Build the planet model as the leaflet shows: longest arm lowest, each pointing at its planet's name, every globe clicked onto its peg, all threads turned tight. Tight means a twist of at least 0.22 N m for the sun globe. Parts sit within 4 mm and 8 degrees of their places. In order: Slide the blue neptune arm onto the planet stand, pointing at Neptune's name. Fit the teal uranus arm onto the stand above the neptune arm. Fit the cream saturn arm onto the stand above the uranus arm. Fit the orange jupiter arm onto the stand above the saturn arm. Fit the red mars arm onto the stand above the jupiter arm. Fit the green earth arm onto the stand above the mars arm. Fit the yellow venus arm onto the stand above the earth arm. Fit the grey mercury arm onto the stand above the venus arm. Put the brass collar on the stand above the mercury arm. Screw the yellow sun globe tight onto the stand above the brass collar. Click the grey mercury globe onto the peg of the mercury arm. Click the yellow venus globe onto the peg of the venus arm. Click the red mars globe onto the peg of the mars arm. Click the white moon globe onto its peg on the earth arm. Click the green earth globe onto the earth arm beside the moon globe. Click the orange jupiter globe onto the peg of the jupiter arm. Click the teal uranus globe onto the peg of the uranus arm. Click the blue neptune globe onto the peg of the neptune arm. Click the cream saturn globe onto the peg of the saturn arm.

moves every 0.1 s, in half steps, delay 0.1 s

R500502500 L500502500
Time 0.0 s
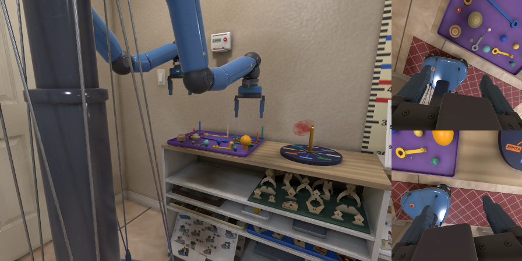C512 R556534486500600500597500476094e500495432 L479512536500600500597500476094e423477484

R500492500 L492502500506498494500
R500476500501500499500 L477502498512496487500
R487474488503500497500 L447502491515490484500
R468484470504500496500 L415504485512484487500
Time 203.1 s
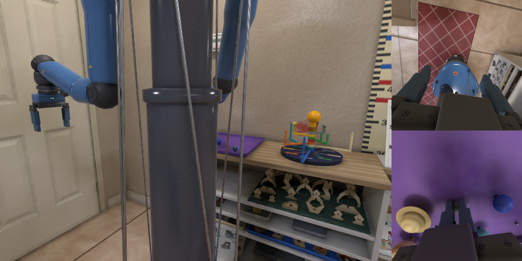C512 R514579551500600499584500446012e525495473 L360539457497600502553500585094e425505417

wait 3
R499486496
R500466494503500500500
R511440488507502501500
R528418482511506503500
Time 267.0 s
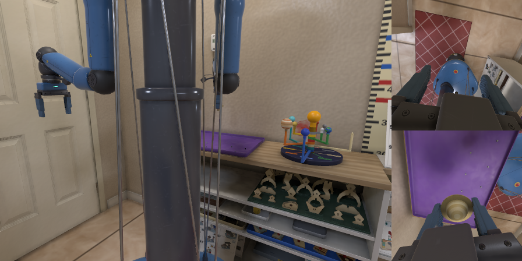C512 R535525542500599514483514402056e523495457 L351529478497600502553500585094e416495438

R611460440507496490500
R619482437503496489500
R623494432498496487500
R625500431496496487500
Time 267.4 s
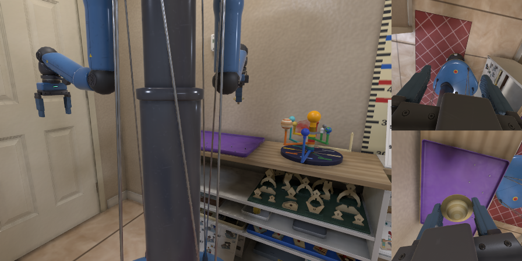C512 R557518531505598517487518403056e522495452 L351529478497600502553500585094e416495438

R623502432494496489500
R623502432493496490500
R625502431491496492500
R626502430491496492500
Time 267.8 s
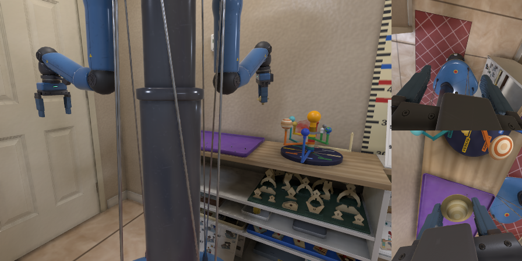C512 R588518515512598513492514401056e525495455 L351529478497600502553500585094e416495438

R624502428491496492500
R624502428491496495500
R623500430490496499500
R623500430492496500500
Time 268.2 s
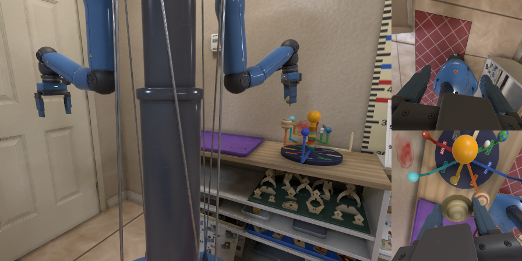C512 R615519500514599507496508400056e538494461 L351529478497600502553500585094e416495438

R622502428493496504500
R620506430493494507500
R616522431492494509500
R609544436495496509500
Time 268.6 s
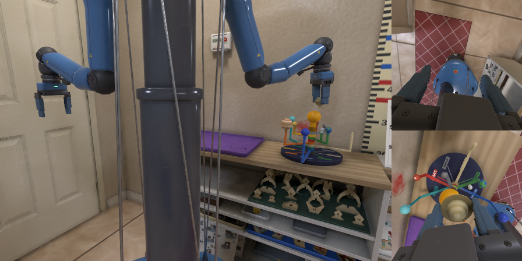C512 R638520488509600503499503400056e554490463 L351529478497600502553500585094e416495438

R591560443496496507500
R574570452497496506500
R556564462497498506500
R538546472
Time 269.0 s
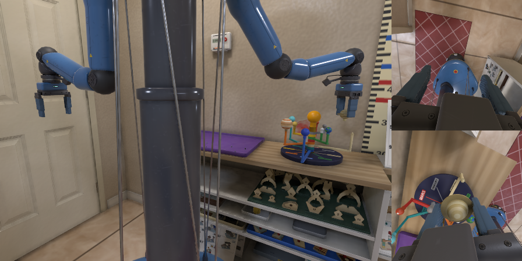C512 R658534477501600501502501400056e572481462 L351529478497600502553500585094e416495438

R524530481500500500500
R511518486
R503508491500498500500
hold
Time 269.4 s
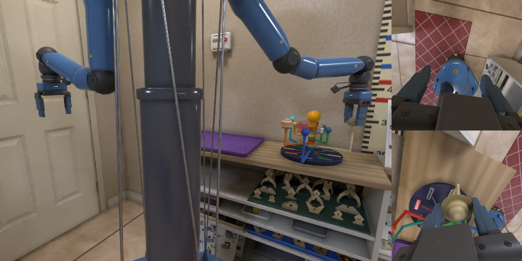C512 R663540474500600500502500400056e579476461 L351529478497600502553500585094e416495438

hold
R496508493500502500500
R494518492
R496516493
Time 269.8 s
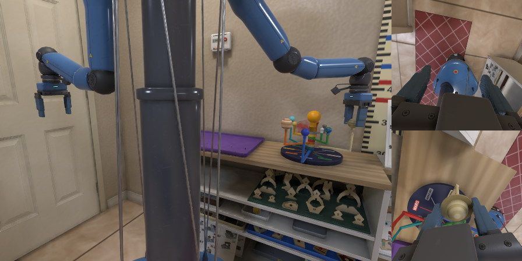C512 R663542473500600500502500400056e580475461 L351529478497600502553500585094e416495438

R494510494
R494508497
R494508497
R494506497
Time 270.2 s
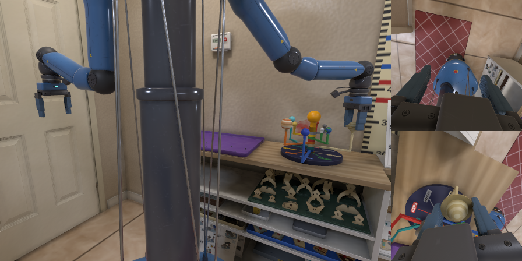C512 R663545473500600500502500400056e580475461 L351529478497600502553500585094e416495438

R494506497
hold
hold
hold
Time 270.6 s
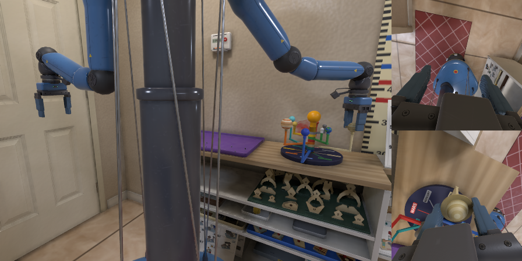C512 R663545473500600500502500400056e580475461 L351529478497600502553500585094e416495438

R496508496
R496512496
R494516497
R494518497
R494516497
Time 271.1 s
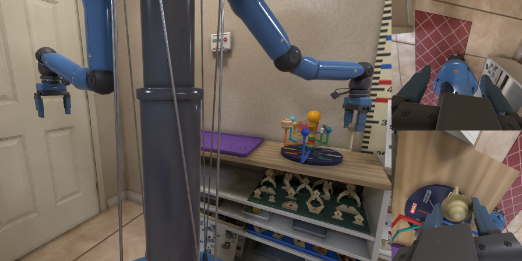C512 R663546473500600500502500400056e581474461 L350529478497600502553500585094e416495438

R497512497
R497498497
R497488497
R497486497
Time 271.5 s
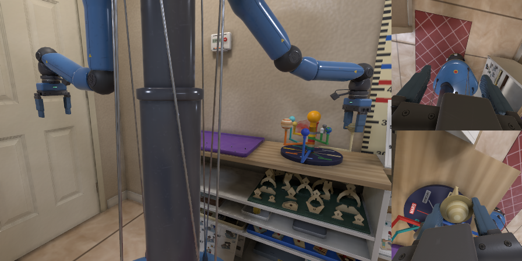C512 R663547473500600500502500400055e580475461 L351529478497600502553500585094e416496438

hold
hold
R497486497501500499515
hold
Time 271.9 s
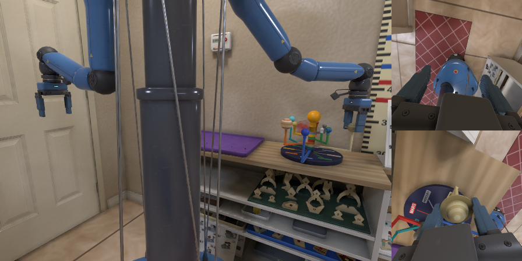C512 R663547473499600500502500400055e580475461 L351529478497600502553500585094e416495438

hold
hold
hold
hold
